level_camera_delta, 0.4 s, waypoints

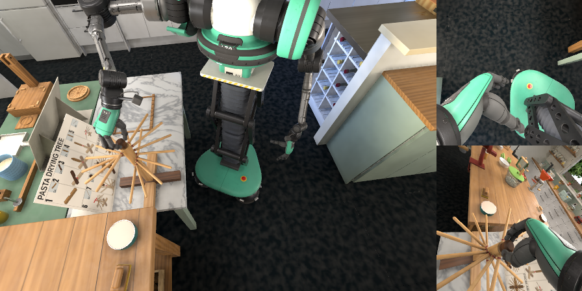R -370 598 398, 0 100 0, -46 0 -89, 23, tips 15 29 124, 23 64 124, 6 69 125, -10 43 56, -22 42 51. L 317 1061 625, -61 72 32, -38 -62 68, 96, tips 15 12 123, 21 -106 124, 4 -106 125, -13 -107 122, -28 -104 102. Base. Camera 1718, -3 85 53, 100 3 0

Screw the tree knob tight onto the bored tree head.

R500500499499599500486t502518494i499494498m500489496r500500500l500500500 L500500500500500500500t500500500i500500500m500500500 B500500500
